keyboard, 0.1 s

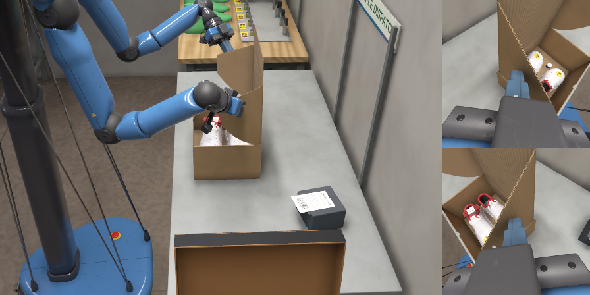R 60 838 1357, 42 62 66, 84 0 -54, 0. L 44 838 1724, 48 62 -62, -79 0 -61, 0. Base. Camera 1137, 0 59 81, 100 -1 0

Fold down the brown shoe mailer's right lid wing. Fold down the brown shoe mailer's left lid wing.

R> a4 r1 w7 L> a3 r1 s7
